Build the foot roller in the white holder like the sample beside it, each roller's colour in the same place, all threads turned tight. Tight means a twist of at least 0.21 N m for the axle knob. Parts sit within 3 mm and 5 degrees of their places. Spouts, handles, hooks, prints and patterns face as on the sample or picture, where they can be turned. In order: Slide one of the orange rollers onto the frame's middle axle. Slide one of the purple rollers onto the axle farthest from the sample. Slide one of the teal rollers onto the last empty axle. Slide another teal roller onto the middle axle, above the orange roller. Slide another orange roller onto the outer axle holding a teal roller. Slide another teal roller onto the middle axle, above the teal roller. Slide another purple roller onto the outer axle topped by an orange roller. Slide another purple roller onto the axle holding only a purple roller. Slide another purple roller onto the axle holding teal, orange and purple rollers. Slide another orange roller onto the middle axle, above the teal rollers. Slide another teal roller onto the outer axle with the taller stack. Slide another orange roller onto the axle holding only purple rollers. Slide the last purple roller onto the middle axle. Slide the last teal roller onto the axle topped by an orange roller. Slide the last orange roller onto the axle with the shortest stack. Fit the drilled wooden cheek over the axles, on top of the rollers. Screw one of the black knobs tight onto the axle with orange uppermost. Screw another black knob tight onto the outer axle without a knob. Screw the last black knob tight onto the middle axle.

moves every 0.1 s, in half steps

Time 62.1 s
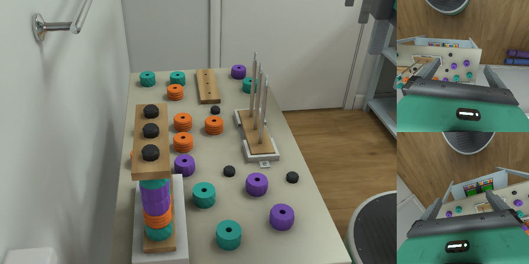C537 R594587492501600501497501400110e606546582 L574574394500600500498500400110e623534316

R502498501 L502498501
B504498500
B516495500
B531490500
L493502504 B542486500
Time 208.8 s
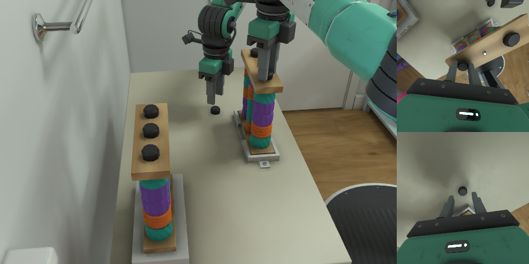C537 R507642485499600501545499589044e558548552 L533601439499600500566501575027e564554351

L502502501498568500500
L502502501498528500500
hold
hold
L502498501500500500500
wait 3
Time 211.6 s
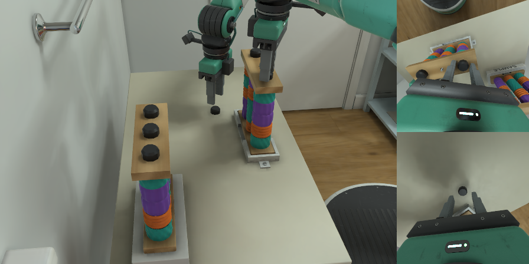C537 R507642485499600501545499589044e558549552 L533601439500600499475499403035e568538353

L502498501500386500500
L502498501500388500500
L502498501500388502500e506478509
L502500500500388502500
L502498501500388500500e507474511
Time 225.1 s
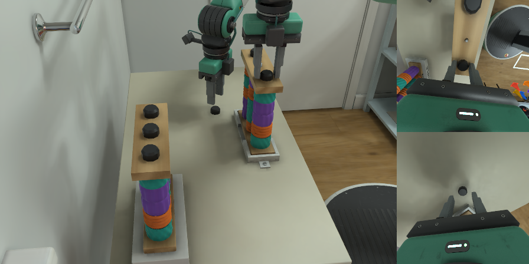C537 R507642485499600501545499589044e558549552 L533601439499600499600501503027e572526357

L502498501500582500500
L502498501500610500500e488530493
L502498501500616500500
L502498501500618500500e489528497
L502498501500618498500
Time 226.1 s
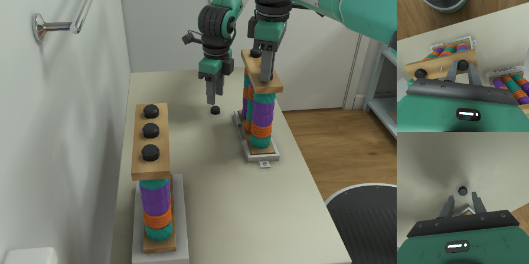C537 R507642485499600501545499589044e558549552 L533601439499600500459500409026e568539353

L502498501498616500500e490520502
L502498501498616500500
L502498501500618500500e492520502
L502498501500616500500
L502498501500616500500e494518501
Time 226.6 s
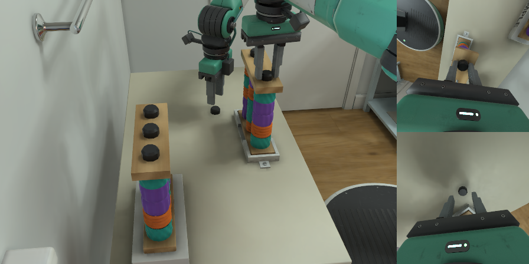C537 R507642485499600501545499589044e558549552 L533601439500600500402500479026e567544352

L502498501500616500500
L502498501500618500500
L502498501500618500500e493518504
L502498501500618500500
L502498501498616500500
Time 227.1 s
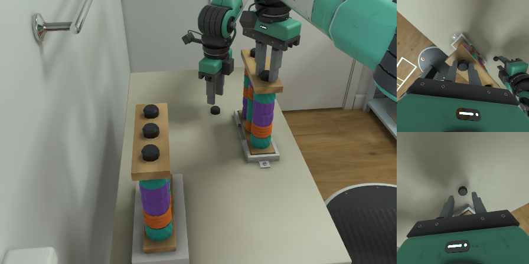C537 R507642485499600501545499589044e558548552 L533601439500600500441500581026e566549352

L502498501498616500500e494518501
L502498501500618500500
L502498501500618500500e495516503
L502498501500616500500
L502498501498616500500e496512501
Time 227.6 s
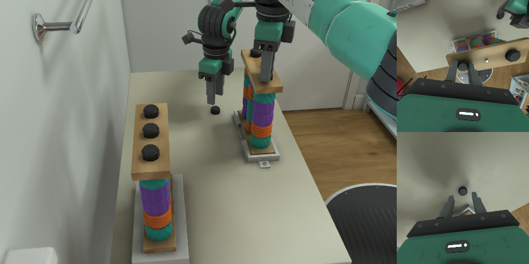C537 R507642485499600501545499589044e558549552 L533601439499600500530500595026e565553352

L502498501498616500500
L502498501498608500500e495510505
L502498501498570500500
L502498501498528500500
hold
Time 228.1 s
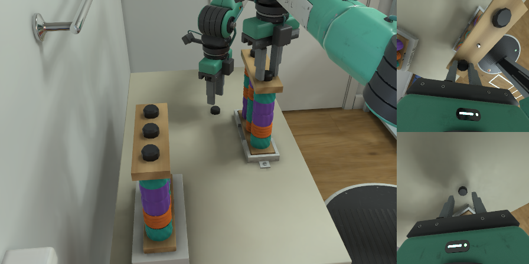C537 R507642485499600501545499589044e558549552 L533601439500600500586500551026e564555352

hold
R502516501 L502498501500456500510
R502532501 L502498501500410500509e500490502
R502542501 L502498501500388500500
R502538501 L502498501498388500500
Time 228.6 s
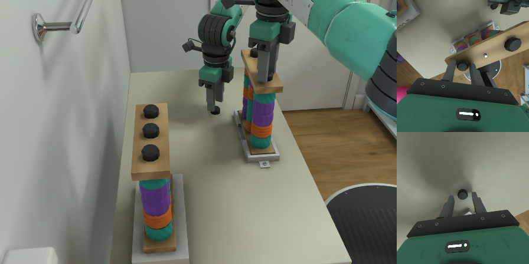C537 R507648485499600501545499589044e557552551 L533601439500600500551500586035e564554352

R502528501 L502498500498388500500e501486504
R500514502500502500460 L502498500500388500500
R500504502500502500460 L502498501500386502500
R502500500500500500460 L502498501500386502500e501486504
R502498500500500500473 L502498501500386500500
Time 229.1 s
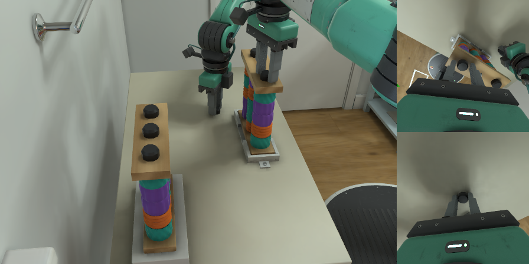C537 R507652485500600501545499589026e556554550 L533601439499600499445500584035e565550352

L502498500500388500500e503482503
L502500500500388500500
L502498501500386500500
L502498501500386500500e501484506
L502498501500388500500
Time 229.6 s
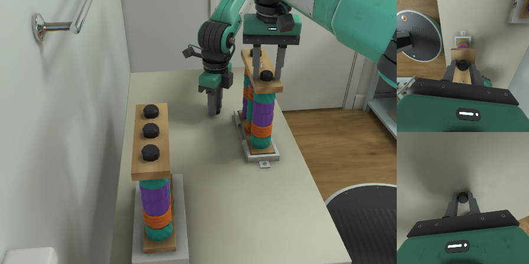C537 R507652485500600501545499589025e556554550 L533602439500600499400500498035e566546352

L502496500500388500500
L502498500500386500500e503482503
L502498500500386500500
L502498501500388502500
L502500501500388500500e504480507
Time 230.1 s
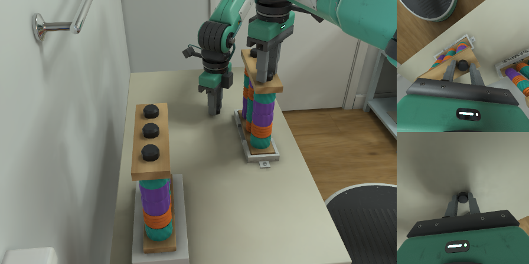C537 R507652485500600501545499589025e556554550 L533601439500600499440499420035e567541352

L502498501500392500500
L502496501500420500500
L502498501500460500465
L502498501500520500500
L502498501500572500500e494514499
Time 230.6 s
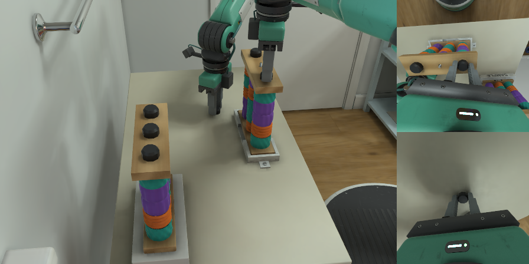C537 R507652485500600501545499589025e556554550 L533601439500600499479499402027e568538353

L502498501500598500500
L502498501500602500500
L502498501500602500500e494520499
L502498501500602500500
L502498501500604500500
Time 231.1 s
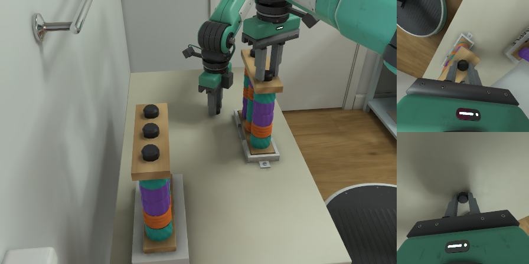C537 R507652485500600501545499589025e556554550 L533601439499600499410499457027e567543352

L502498501500604500500e494516501
L502498501500602500500
L502498501500602500500
L502498501500602500500e493518504
L502498501500602500500
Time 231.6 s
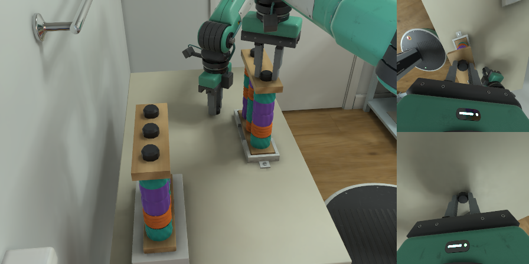C537 R507652485500600501545499589025e556554550 L533601439499600500407500537027e566547352

L502498501498602500500
L502498501498600500500e493516506
L502498501500588498500
L502498501500574498500
L502498501500566500500e497506503
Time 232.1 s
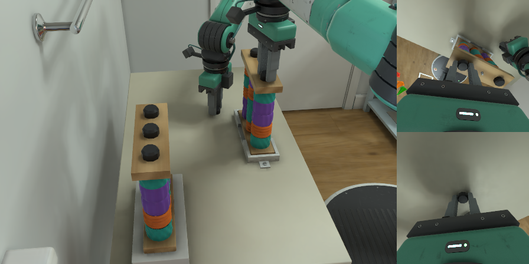C537 R507652485500600501545499589025e556554550 L533601439500600499467501595026e565551352

L502498501500562502500
L502498501500542500500
hold
hold
hold
R502484501 L502498501500504502518
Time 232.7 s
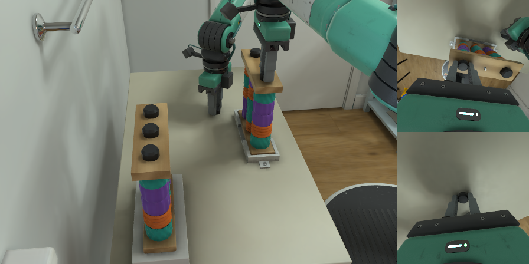C537 R507652485500600501545499589025e556554550 L533601439500600499489501599026e565551352

R502466501500498500500 L502496501
R504438499500490500500 L502482500
R507416496500484500500 L498466492
R511398493500480500500 L481454465
R512394491500480500500 L462452437500500500540
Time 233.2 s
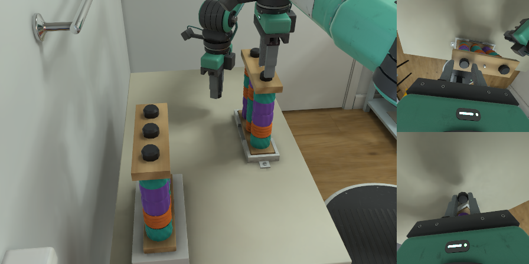C537 R508638484500600501539499592025e559546553 L533597437499600500491500600044e566550350

R514392488500478500500 L448462414500500498540e528494462
R517394486500478500500 L442474405500500500540
R521396485500478500500e516452496 L441480403498500500526
R524398480500480500500e517452492 L442484405
R532402472500478500500e516456488 L442486407
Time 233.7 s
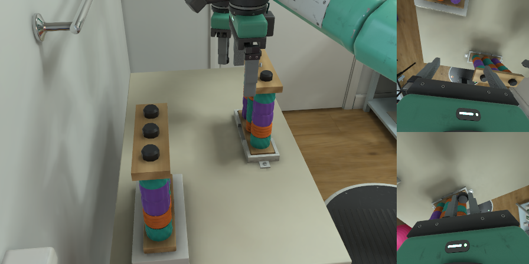C537 R512608480499600501518499598025e564532554 L517589412500600499491501600110e574550340

R543414465500478498500e513464485 L448490412
R556440451500478498500 L458492430
R568470442500480500500 L473494455
R573492437500480500500 L489496480
R570502440500482500500
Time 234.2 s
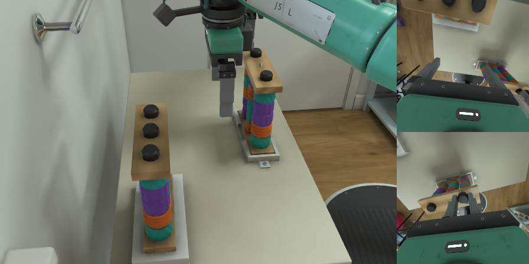C537 R525596468499600501501499600025e566525548 L507588396501600499491501600110e576551337

R555506454500486500500
R536504471498490500500 L501498504
R518500487
hold
R502500501
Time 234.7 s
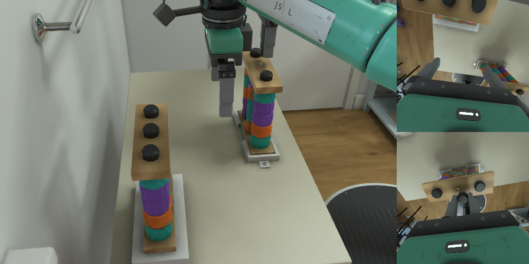C537 R534596459499600500491500600025e565524544 L507588396500600499491501600110e576551337

hold
hold
hold
R492498494
R484498483
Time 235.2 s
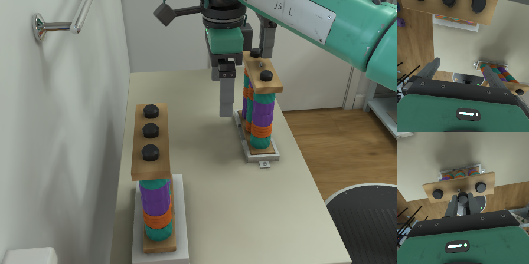C537 R533597457499600500492500600025e565524543 L507588396500600499491501600110e576551337

R484502483
R491506490500500500500
R498510499
R500510502
R503512503
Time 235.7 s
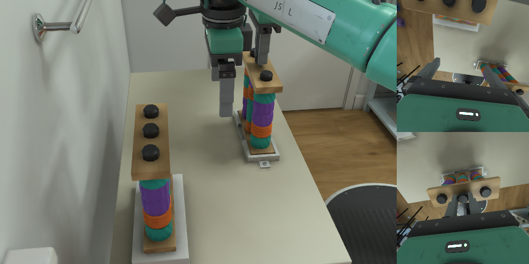C537 R531599455499600501492499600025e564526540 L507588396500600499491501600110e576551337

R502510501
R502506501
hold
hold
hold
R502502501500516500500
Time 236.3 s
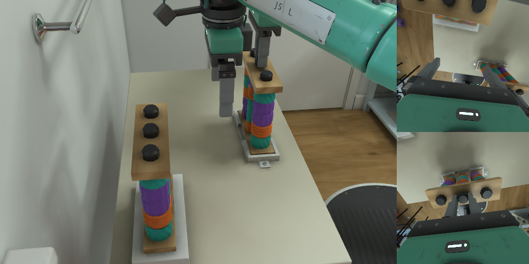C537 R531600455499600501492499600025e563527540 L507588396500600499491501600110e576551337

R502504501500536500500
R502502501500562500500e507482488
R502502501500586500500
R502502501500600500500
R502502501500602500500
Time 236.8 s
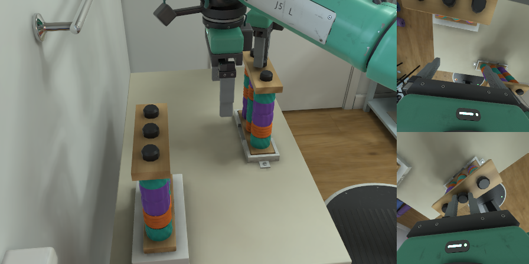C537 R531601456499600501549500587025e566521538 L507588396500600499491501600110e576551337

R502502501500602500500
R502502500500602500500
R502502500500602500500e520468472
R502502500500598500500
R502502500500572500500
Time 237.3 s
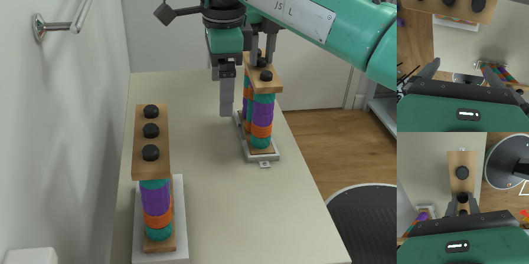C537 R531601456499600501599500516025e571513532 L507588396500600499491501600110e576551337

R502502500500534500510
R502502500500472500509
R502502500500418500500
R500498502500390500500
R503496503500386500500
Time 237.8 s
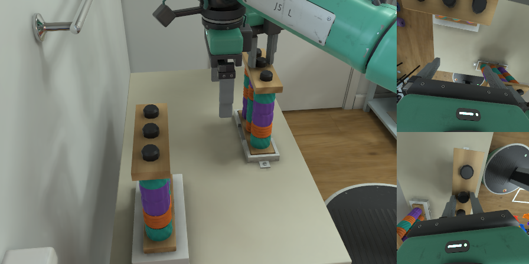C537 R531601455500600501589500546034e569516534 L507588396500600499491501600110e576551337

R503494503500386500500
R502496501498386500500
R500498502498386500500
R501498504500386500500e482534513 L502498501
R503498503500386500500
